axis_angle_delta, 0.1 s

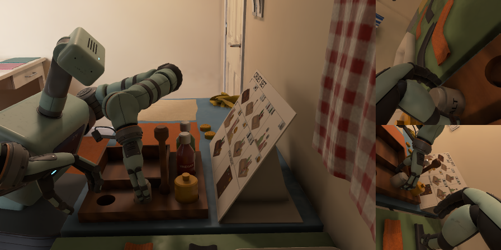R 417 -356 172, 38 14 -91, 52 79 34, 40, tips 13 13 104, 18 66 105, 4 65 105. L 451 -150 60, 18 8 -98, -42 91 0, 59, tips 13 -3 105, 18 -75 105, 4 -75 105. Base. Camera 671 -783 482, -15 92 -37, 99 15 -2

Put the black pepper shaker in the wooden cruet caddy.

right position: 0.0 0.0 0.0; gripper: 4.0; thumb: 0.0 0.0 0.0; index: 0.0 0.0 0.0; middle: 0.0 0.0 0.0
left position: 0.0 0.1 1.8; rotation: 0.05 0.11 -0.99 0.2; gripper: 5.9; thumb: 0.0 0.0 0.0; index: 0.0 0.0 0.0; middle: 0.0 0.0 0.0
base: 0.0 0.0 0.0
